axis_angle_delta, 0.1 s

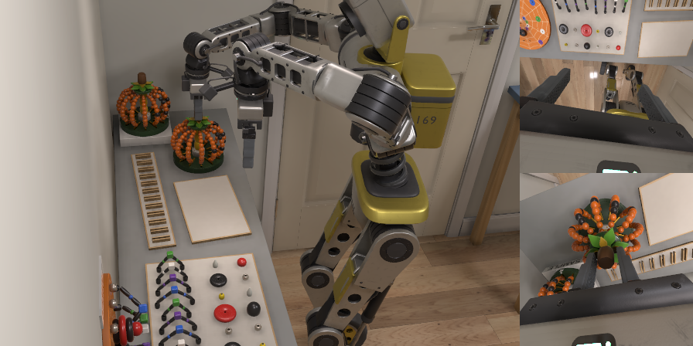R 466 -291 165, 0 1 -100, -11 99 1, 33. L 336 225 408, 0 0 -100, 0 -100 0, 110. Base. Camera 373 1330 1160, -5 -80 -60, -100 2 5

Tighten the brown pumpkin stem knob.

right position: 0.0 0.0 0.0; rotation: -0.41 -0.18 0.89 1.1
base: 0.0 0.0 0.0
